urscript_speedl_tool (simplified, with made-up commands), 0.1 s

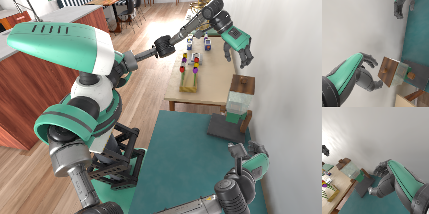R 223 465 289, 0 47 88, 100 1 0, 46, tips 15 16 125, 21 77 125, 4 77 125, -12 78 122, -28 80 109. L 281 342 606, 29 93 20, -59 1 81, 50, tips 15 -14 124, 24 -79 125, 6 -79 125, -10 -40 66, -22 -39 60. Base. Camera 1512, -5 69 72, 100 8 0

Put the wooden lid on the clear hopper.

halt
